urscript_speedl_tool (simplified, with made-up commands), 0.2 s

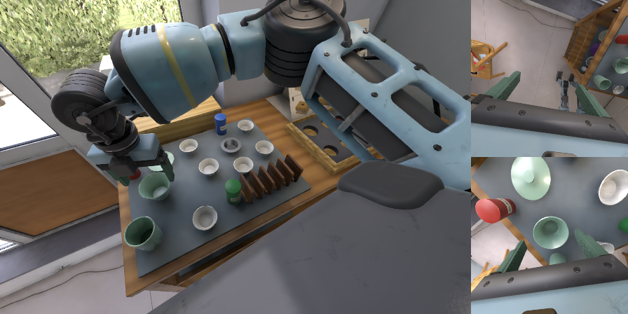R -210 349 219, 0 100 0, 99 0 12, 96. L -487 148 7, 0 100 0, 87 0 50, 110. Base. Head -30 51. Camera 441, 0 78 63, 100 0 0

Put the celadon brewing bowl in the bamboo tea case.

right: speedl(in_tool([0.007, 0.008, 0.054, -0.02, -0.02, 0.00]), a=5)
right: rq_move(32)
left: speedl(in_tool([0.000, 0.000, 0.000, 0.00, 0.00, 0.00]), a=5)
left: rq_move(0)
set_base([0.000, 0.000, 0.00])
set_head([0.00, 0.00])
